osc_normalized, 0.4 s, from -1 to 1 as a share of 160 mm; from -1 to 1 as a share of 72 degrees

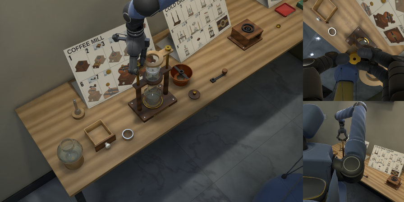R 970 -66 1095, 0 0 -100, 3 -100 0, 13, tips 0 -19 158, 15 17 159, -15 16 159. Base. Camera 706 772 2059, 14 -58 -81, -97 -24 0

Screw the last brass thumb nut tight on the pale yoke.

[0.009, -0.004, 0.001, 0.001, 0.002, -0.650, 1.00, 0.000, 0.007, -0.001, 0.000, 0.000, 0.000, 0.000, -0.008, -0.001, 0.000, 0.000, 0.000]
